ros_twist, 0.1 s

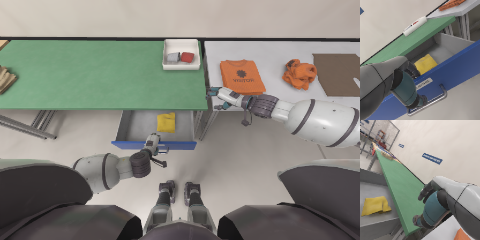R 515 -185 944, 32 35 -88, 59 65 47, 50, tips 21 23 153, 29 93 154, 5 93 154. L 316 145 753, 9 0 -100, -100 1 -9, 52, tips 21 -22 153, 30 -94 155, 6 -94 155. Base. Head 0 63. Camera 111 0 1514, 45 0 -89, 0 -100 0

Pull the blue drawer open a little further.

right_twist: {linear: {x: 0.000, y: 0.000, z: 0.000}, angular: {x: 0.00, y: 0.00, z: 0.00}}
right_gripper: {position: 0.050}
right_thumb: {thumb_x: 0.000, thumb_y: 0.000, thumb_z: 0.000}
right_index: {index_x: 0.000, index_y: 0.000, index_z: 0.000}
right_middle: {middle_x: 0.000, middle_y: 0.000, middle_z: 0.000}
left_twist: {linear: {x: -0.038, y: -0.001, z: 0.002}, angular: {x: 0.00, y: 0.00, z: 0.00}}
left_gripper: {position: 0.052}
left_thumb: {thumb_x: 0.000, thumb_y: 0.000, thumb_z: 0.000}
left_index: {index_x: 0.000, index_y: 0.000, index_z: 0.000}
left_middle: {middle_x: 0.000, middle_y: 0.000, middle_z: 0.000}
cmd_vel: {linear: {x: 0.000, y: 0.000}, angular: {z: 0.00}}
head: {pan: 0.00, tilt: 0.00}
